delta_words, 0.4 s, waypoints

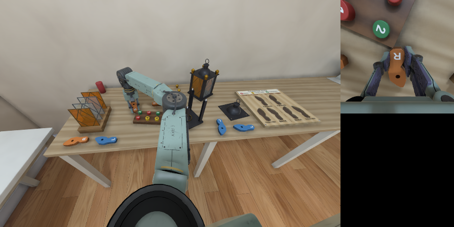R -244 545 597, 0 100 -1, -93 0 -36, 32. Base. Camera 571, 0 71 71, 100 0 0

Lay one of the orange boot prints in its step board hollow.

R right 32 up 123 near 40 tipaway 0 close 10
